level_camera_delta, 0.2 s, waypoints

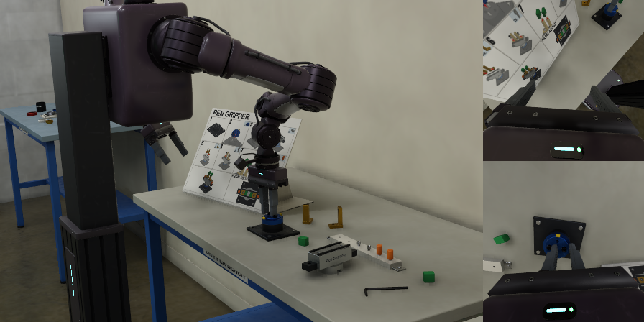R 48 562 1871, 0 100 0, -64 0 77, 23. L -228 465 2179, 53 82 -22, -38 0 -93, 110. Base. Camera 621, -1 22 98, 100 5 0

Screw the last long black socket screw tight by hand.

R501500500501497500500 L500500500 B500500500
